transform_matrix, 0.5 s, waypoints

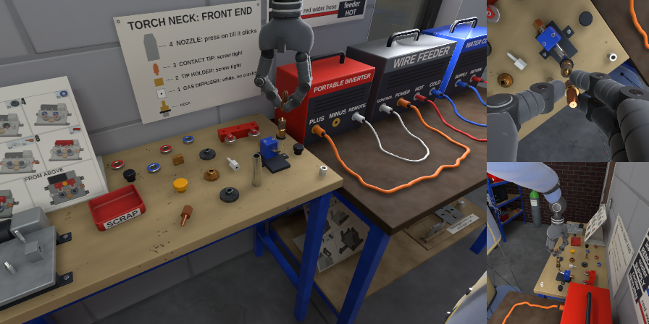R 638 -100 1030, -1 -1 -100, -80 -60 1, 3, tips 0 -14 176, 15 11 178, -15 13 178. Base. Camera 183 326 1320, 66 -45 -60, -58 -81 -3
matrix: 0.603 -0.798 -0.009 0.638 -0.798 -0.603 -0.007 -0.100 0.000 0.011 -1.000 1.030; gripper: 0.003; thumb: 0.000 -0.014 0.176; index: 0.015 0.011 0.178; middle: -0.015 0.013 0.178
base: 0.000 0.000 0.000

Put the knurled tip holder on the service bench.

matrix: -0.254 -0.967 -0.030 0.603 -0.967 0.254 0.008 -0.103 0.000 0.031 -1.000 1.033; gripper: 0.000; thumb: 0.000 -0.007 0.174; index: 0.015 0.008 0.176; middle: -0.015 0.008 0.176
